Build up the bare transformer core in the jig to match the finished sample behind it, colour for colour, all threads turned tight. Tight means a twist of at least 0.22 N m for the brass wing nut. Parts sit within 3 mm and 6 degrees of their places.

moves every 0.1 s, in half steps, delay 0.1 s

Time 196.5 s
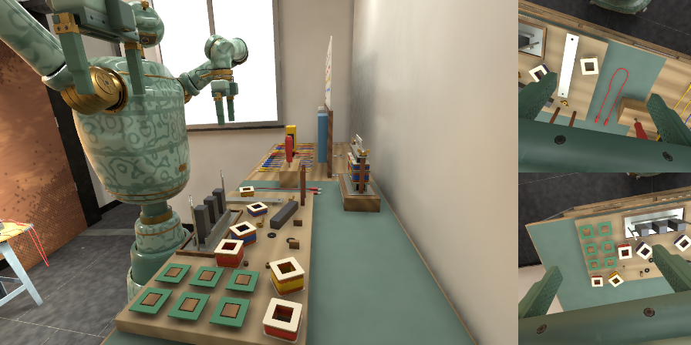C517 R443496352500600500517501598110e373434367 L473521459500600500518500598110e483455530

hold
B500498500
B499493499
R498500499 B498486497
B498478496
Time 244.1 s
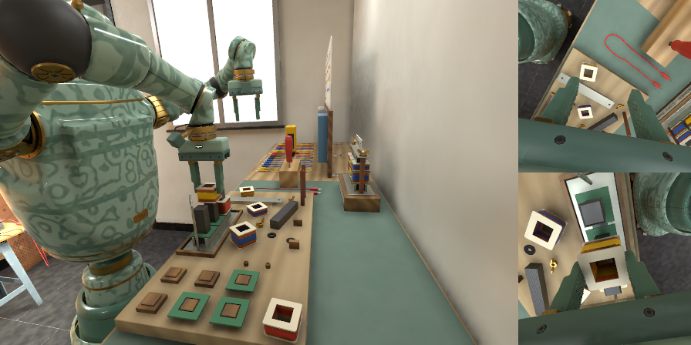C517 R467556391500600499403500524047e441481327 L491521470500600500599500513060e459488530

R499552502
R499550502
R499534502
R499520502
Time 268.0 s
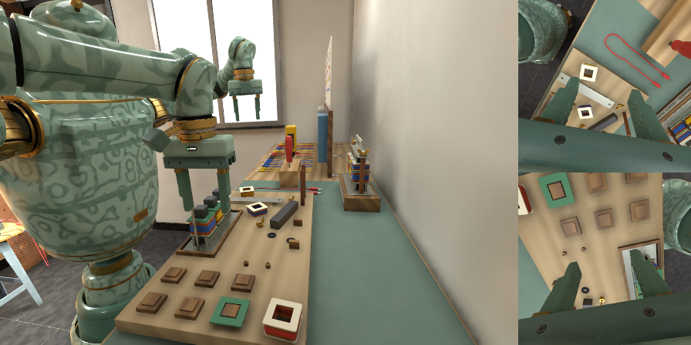C517 R476552344499600501403499524060e420489299 L491521470500600500599500513060e459488531

R536570404
R534576415e493546486
R527578429e498544492
R517566456e501536496
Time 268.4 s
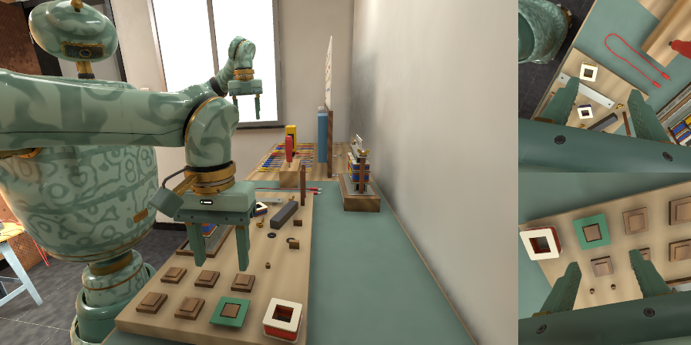C517 R482565327499600501403499524060e418497296 L491521469500600500599500513060e459488530

R507548478
R502526494
R498508499499498497500
hold
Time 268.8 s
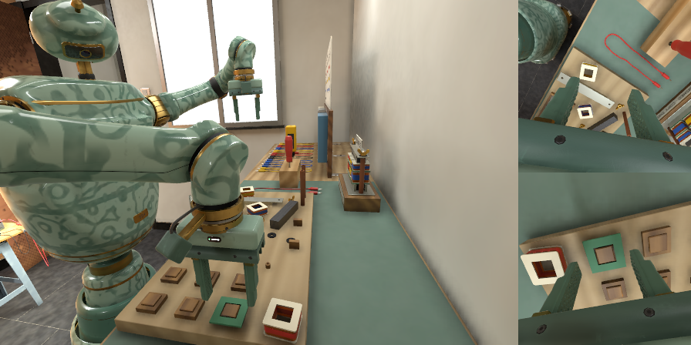C517 R484574323500600500403499523060e419503295 L491521470500600500599500513060e459488530

hold
R500518500500502500500
R499534502
R499532502
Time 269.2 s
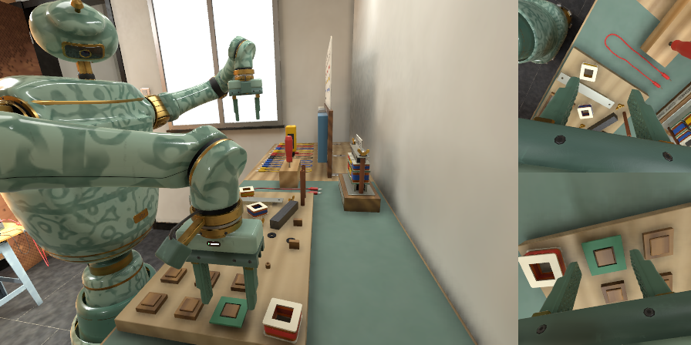C517 R484578323500600500403500524060e419505295 L491521470500600500599500513060e459488530

R498520499
R498508499
hold
hold
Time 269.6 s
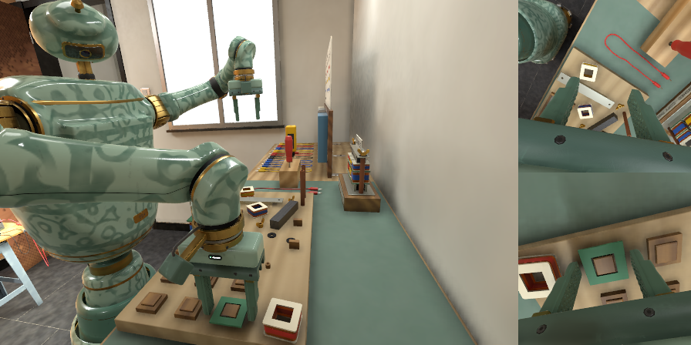C517 R484581323500600500403500524060e419506295 L491521470500600500599500513060e459488530

R500500500500500500486
hold
hold
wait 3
R499484502
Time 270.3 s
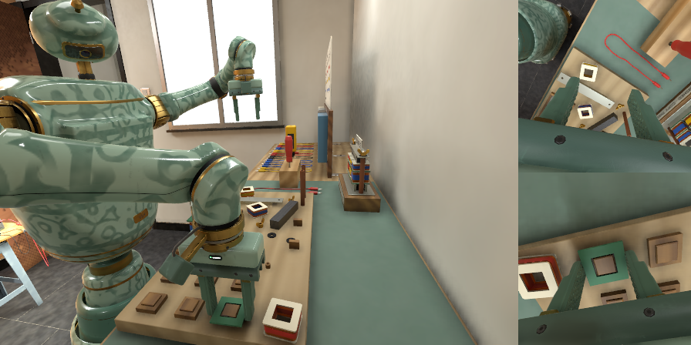C517 R484581323500600500403500524049e419506295 L491521470500600500599500513060e459488530

R498466503
R494442520
R492426542
R488420566
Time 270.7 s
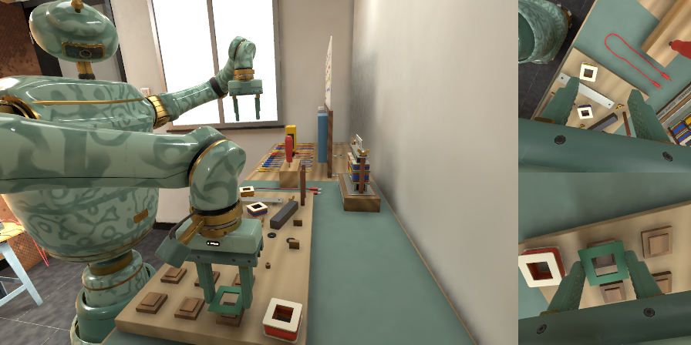C517 R483572326501600500403501524049e419501296 L491521469500600500599500513060e459488530

R485424586499500502500
R482432598e527444532
R480438604e531442540
R478444607
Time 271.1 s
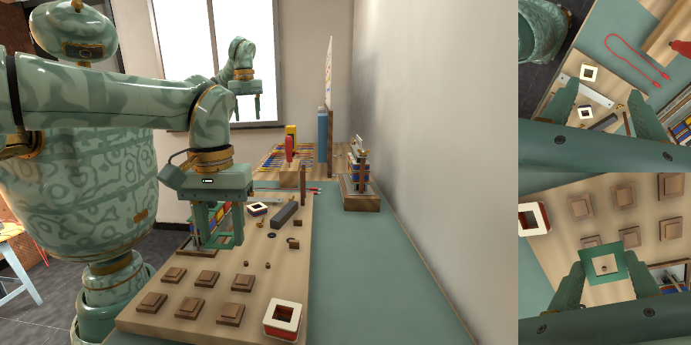C517 R481558342501600500403501524049e422492300 L491521470500600500599500513060e459488530

R478450610
R479456613
R479460616
R478466617
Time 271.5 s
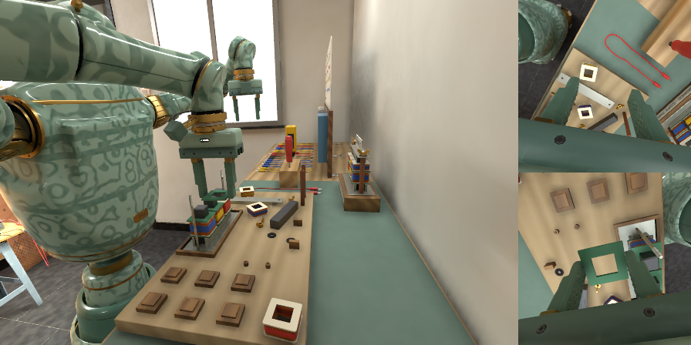C517 R477547365500600499403501524049e430482311 L491521470500600500599500513060e459488530

R478474617
R478490617
R480508611
R484538580502500501500
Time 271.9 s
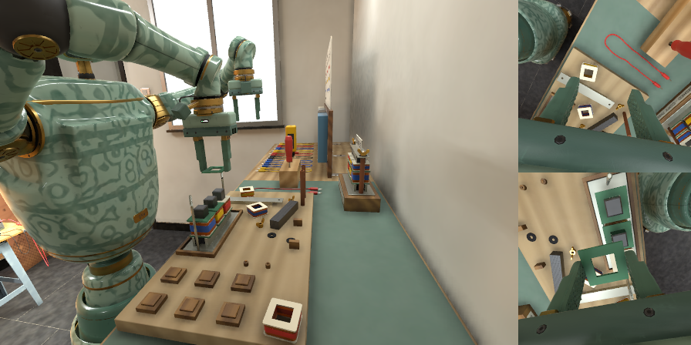C517 R472541391500600499403500524049e439474328 L491521470500600500599500513060e459488530

R492562545
R496564517
R498548503
R499526502
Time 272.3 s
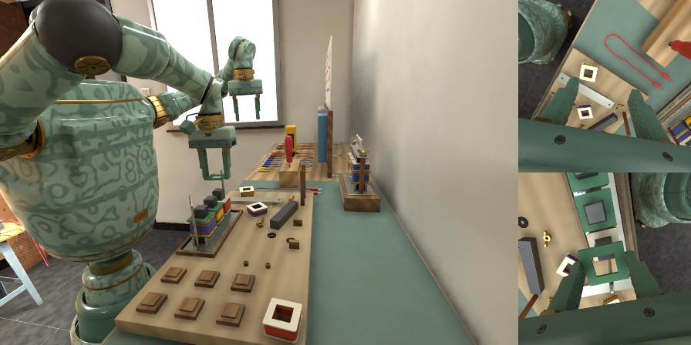C517 R470552403500600500403500524049e445479338 L491521470500600500599500513060e459488530

R500508500
hold
hold
R498508499
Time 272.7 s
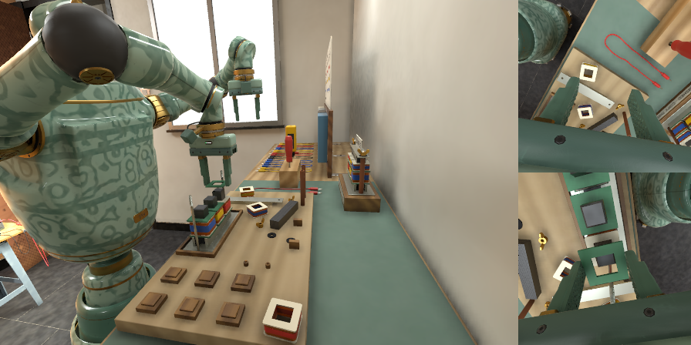C517 R470556403500600500403500524049e446481338 L491521470500600500599500513060e459488530

R497518501
R497522501
R500522500498500499500
R498526499
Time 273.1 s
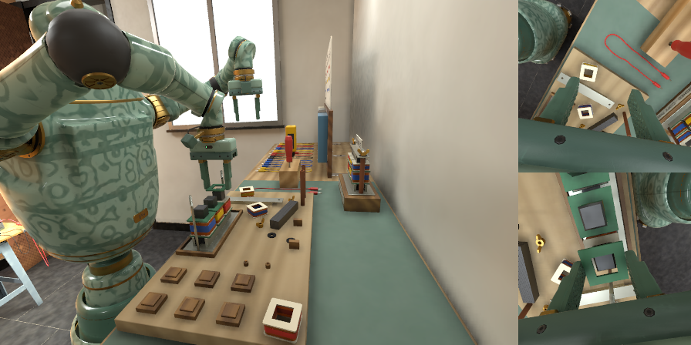C517 R470559403500600500403500524049e446483338 L491521470500600500599500513060e459488530

R498528499
R500524500
R500518500
hold
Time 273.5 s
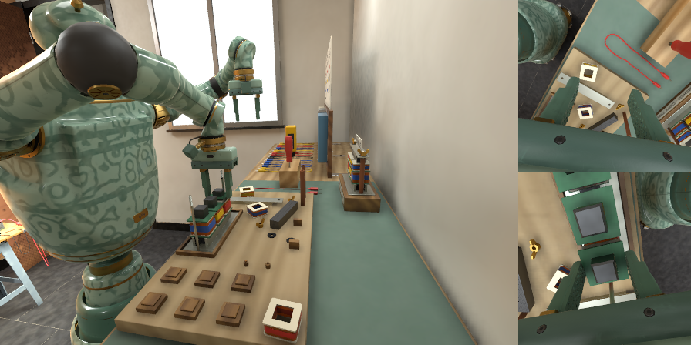C517 R470565403500600499403500524049e448487339 L491521470500600500599500513060e459488530

R498502499
hold
hold
R500500500500500500511
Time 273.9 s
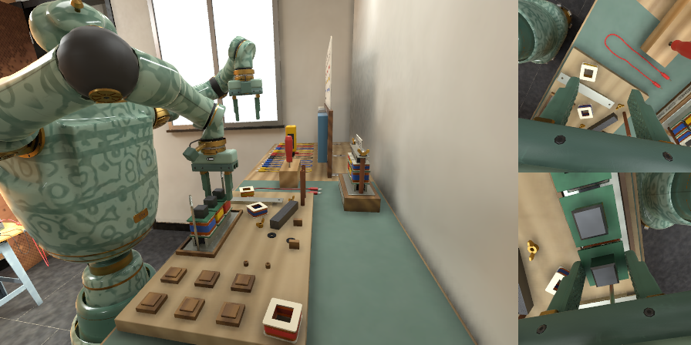C517 R470566403500600500403500524049e448488338 L491521470500600500599500513060e459488530

hold
hold
hold
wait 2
R497474501
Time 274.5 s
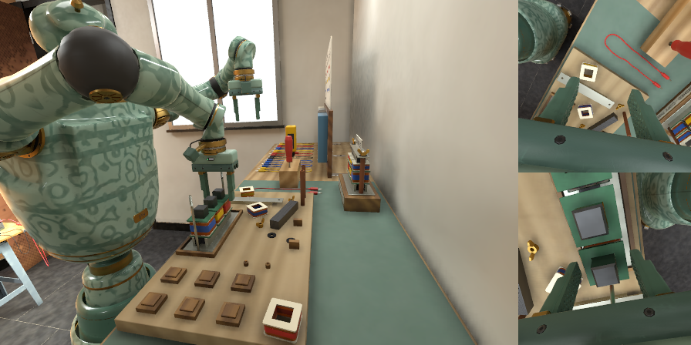C517 R470566403500600500403500524060e448488338 L491521470500600500599500513060e459488530

R501452496
R513446465500502500500
R526456431500504500500
R537474403500504500500
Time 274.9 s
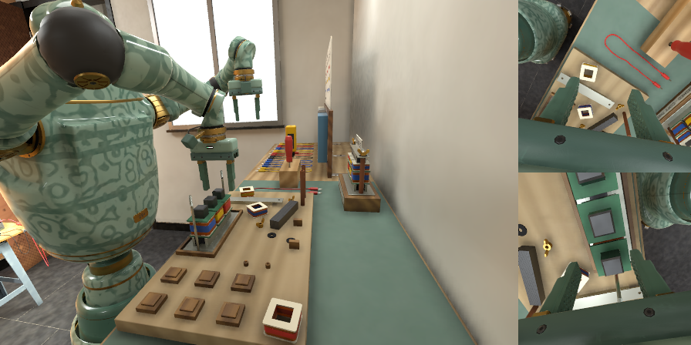C517 R472557398500600500403501525060e445483335 L491521470500600500599500513060e459488530

R543490387500504500500
R545502384499504502500e467514433
R545508384499504502503
R545510384498504499500
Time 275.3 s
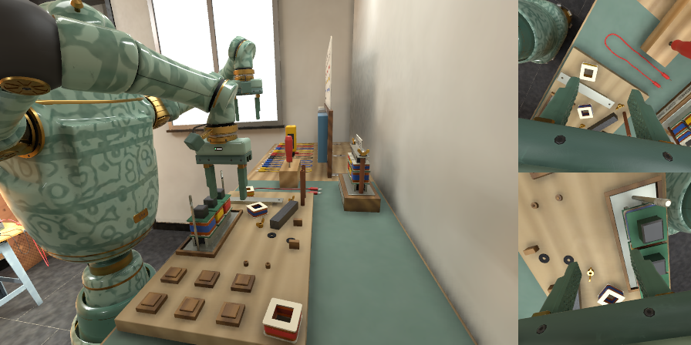C517 R483555371499600500404499528064e437486317 L491521470500600500599500513060e459488530

R545514384499506497500
R548516383
R548520383498504499500
R547522385498506499500
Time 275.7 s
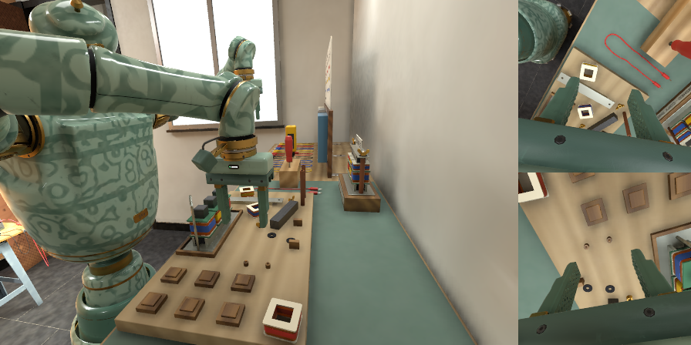C517 R491558348500600500405500531063e432491309 L491521470500600500599500513060e459488530

R546526386
R542534391498504499500
R539540404498504499500
R528542435e507526507
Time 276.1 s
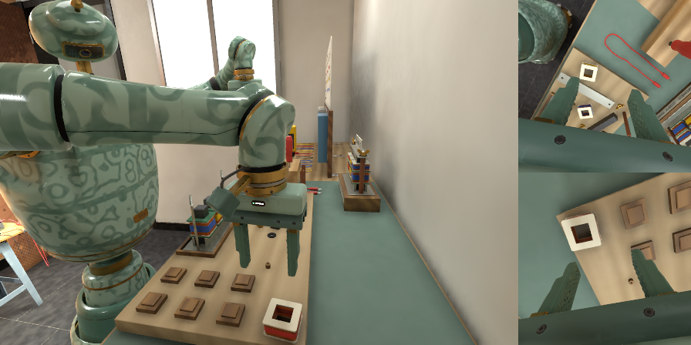C517 R500565324499600500406499534063e431499306 L491521470500600500599500513060e459488530

R514538471
R505522492
hold
hold
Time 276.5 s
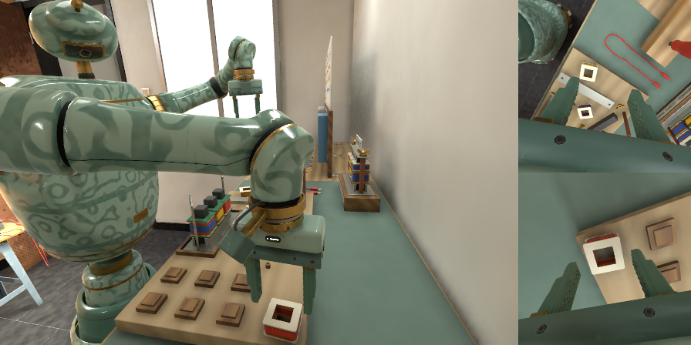C517 R503572317499600500406500535063e433504307 L491521470500600500599500513060e459488530

hold
R499516502
R501532503501502498500
R501534503
R499528502
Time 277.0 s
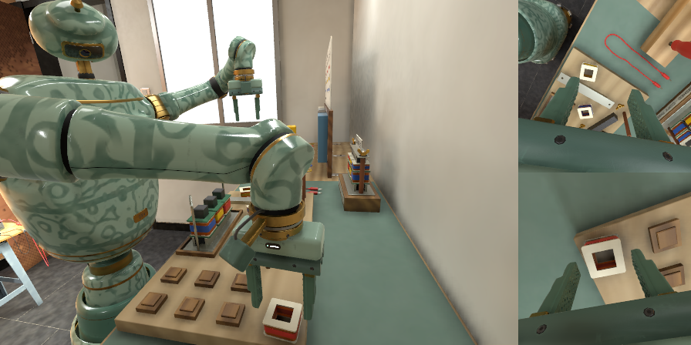C517 R503576318500600500407500535063e433507307 L491521470500600500599500513060e459488530

R499520502
R499514502
R500506500
hold
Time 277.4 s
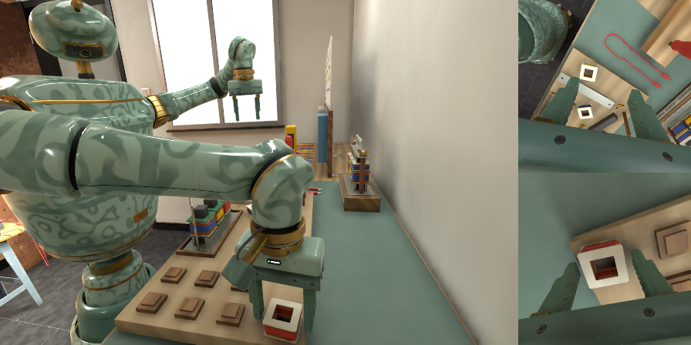C517 R503580318500600500407500535063e433508308 L491521470500600500599500513060e459488530

hold
R498500499500500500479
hold
hold
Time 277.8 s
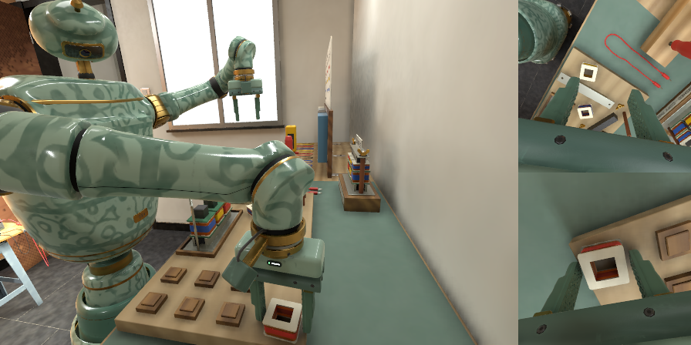C517 R503581318500600500406500535047e433509308 L491521470500600500599500513060e459488530

hold
R498498499500500500495
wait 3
R498484503
R494466513
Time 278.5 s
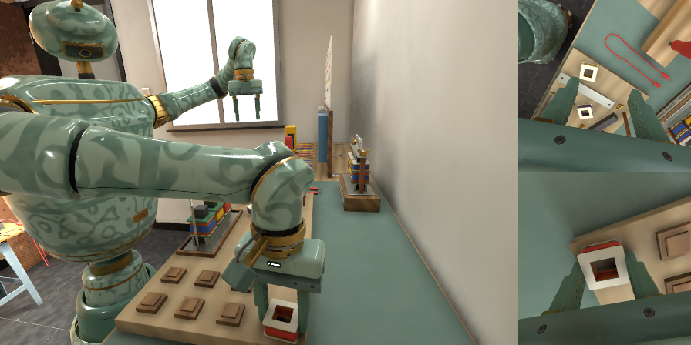C517 R503580318500600500406500535047e433509308 L491521470500600500599500513060e459488530

R484450540500498500500
R472442568
R465440587499496502500
R459442600e498452506
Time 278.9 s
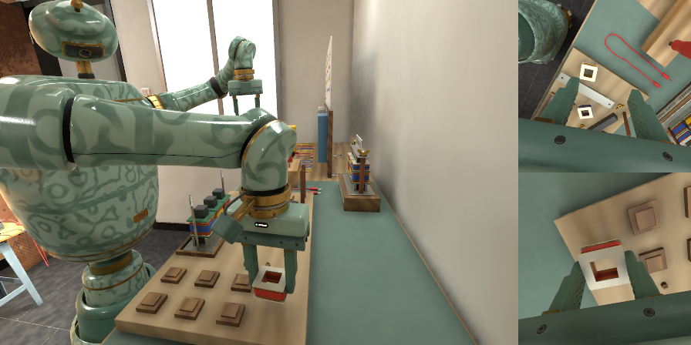C517 R499570328501600500406501535047e431503306 L491521470500600500599500513060e459488530

R457446606502496501500e501446513
R456450607502494501500
R455452609
R455454609501496503500
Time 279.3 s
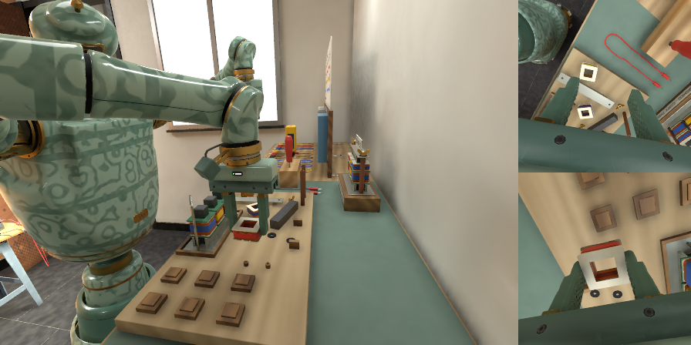C517 R491559350501600499405501531047e432492308 L491521470500600500599500513060e459488530

R454456611502496501500
R453458613502496501500
R454460611502494501500
R456464612
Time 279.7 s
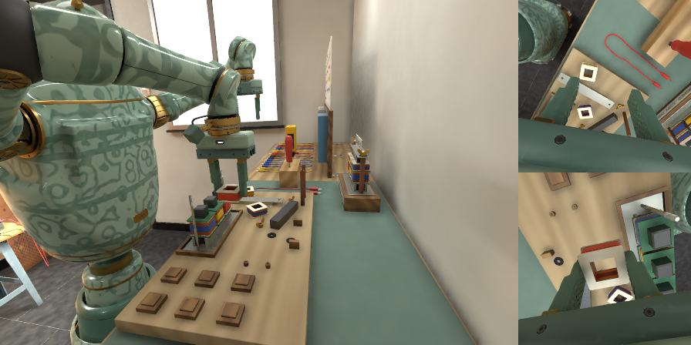C517 R482549374501600500404501528047e436483317 L491521470500600500599500513060e459488530

R454468614500496500500
R455478609500496500500
R464508589502496501500
R476536558502496501500
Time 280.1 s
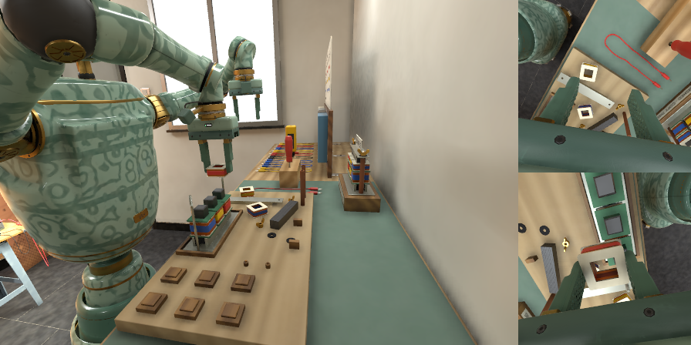C517 R472544398501600499403501525047e441475332 L491521470500600500599500513060e459488530

R489546528
R495542508
R497524501
R498508499
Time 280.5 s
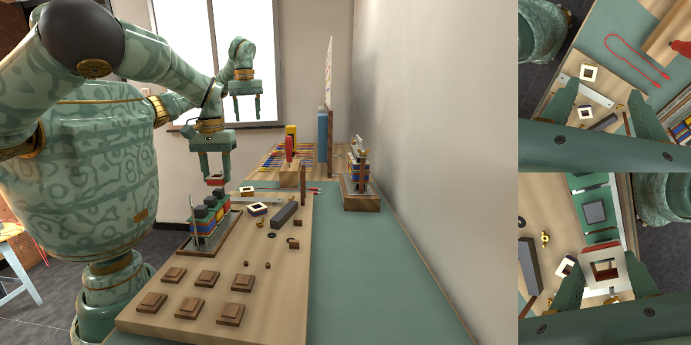C517 R470554403500600500403500524047e445479338 L491521470500600500599500513060e459488530

hold
hold
R500506500
R500514500
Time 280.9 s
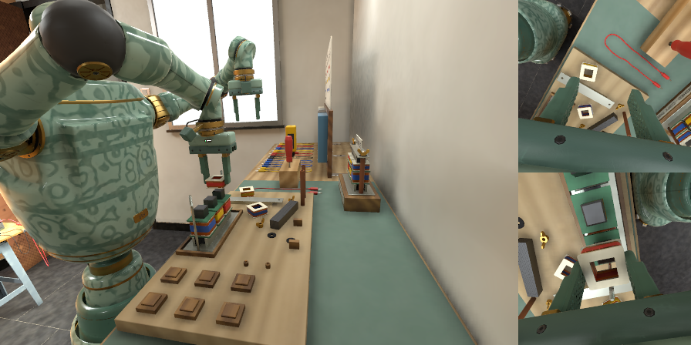C517 R470554403501600500403500524047e445480338 L491521470500600500599500513060e459488530

R499518502
R499518502
R498522499
R500526500500500500500
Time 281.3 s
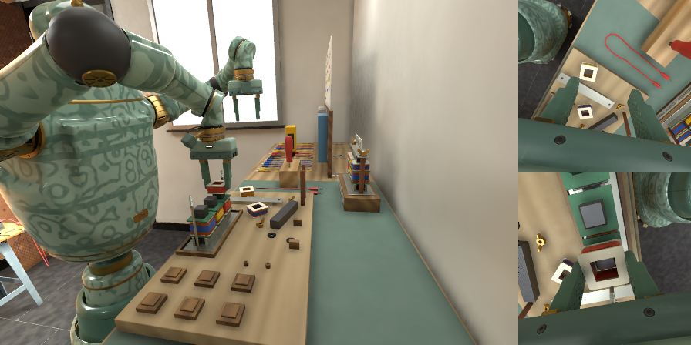C517 R470559404500600500403500524047e446482338 L491521470500600500599500513060e459488530

R500522500
R500514500e503502509
R500506500
hold
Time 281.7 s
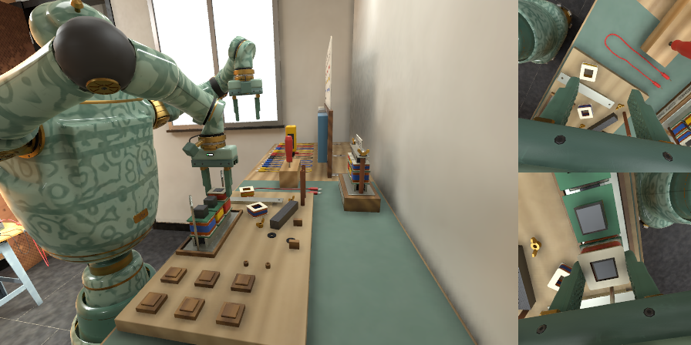C517 R470563403500600500403500524047e447484339 L491521470500600500599500513060e459488530

hold
R500502500500500500510
hold
hold
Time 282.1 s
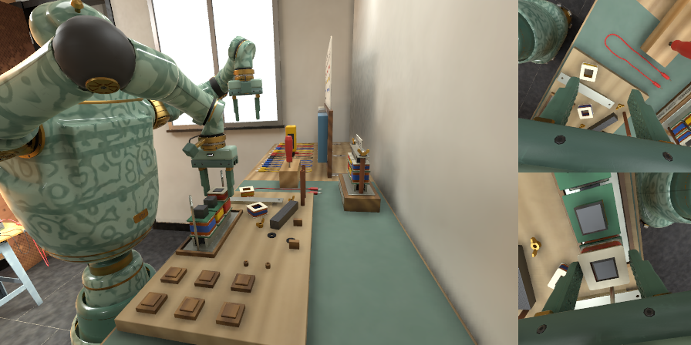C517 R470563404500600500403500524057e447485339 L491521470500600500599500513060e459488530

hold
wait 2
R498474499 L497518493
R497448491 L495540482
R490434457 L491562470
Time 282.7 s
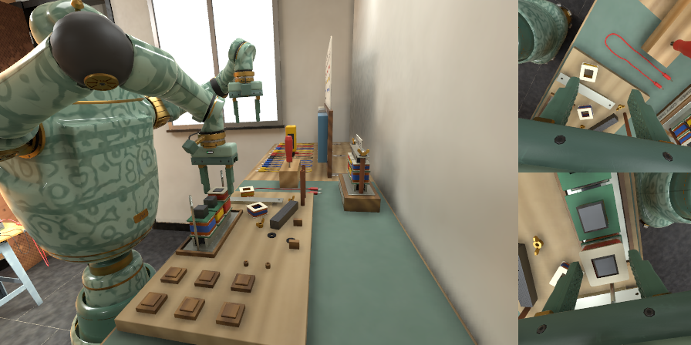C517 R470560403500600500403500524057e447483339 L490524469500600500599500513060e459489530

R483434417 L490582460500500500503
R478440390 L490594453
R477448382499500502500 L488598452
R474454378 L486600455
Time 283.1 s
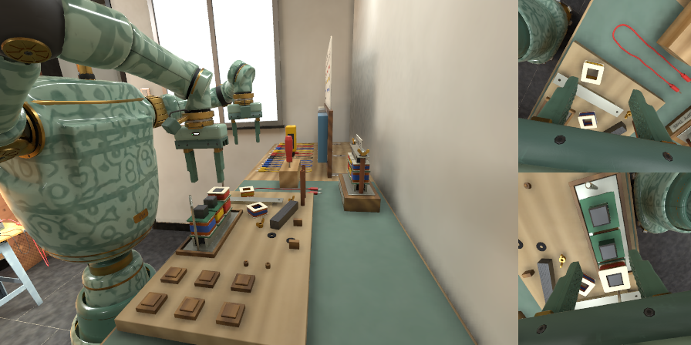C517 R466545382501600500403501524057e433475319 L488545459500600501599500513063e465500526

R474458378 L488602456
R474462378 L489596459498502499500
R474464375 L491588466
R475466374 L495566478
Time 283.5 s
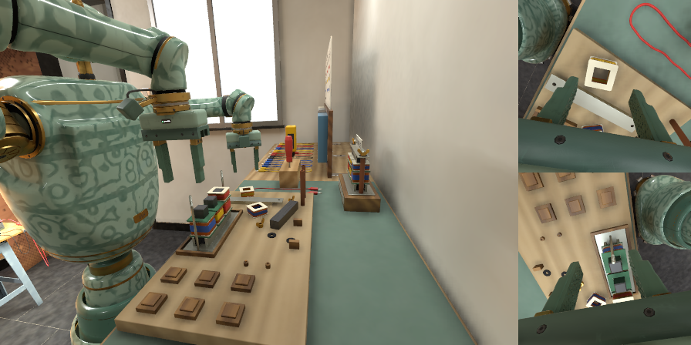C517 R461537358501600501403501524057e419475304 L486564451500600501599500512063e469508522

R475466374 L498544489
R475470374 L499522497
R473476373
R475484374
